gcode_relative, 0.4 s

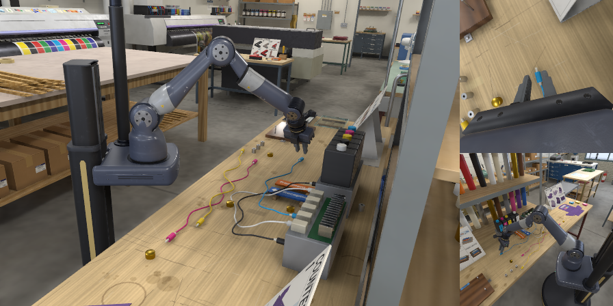R 677 25 54, 32 38 -87, 76 -65 0, 24. Base. Camera 249 -1365 585, 9 93 -37, 100 -8 4

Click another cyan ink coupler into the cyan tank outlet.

G91 G1 X-0.3 Y-1.5 Z0.1 A-0.1 B0.2 C0.2 S24.0
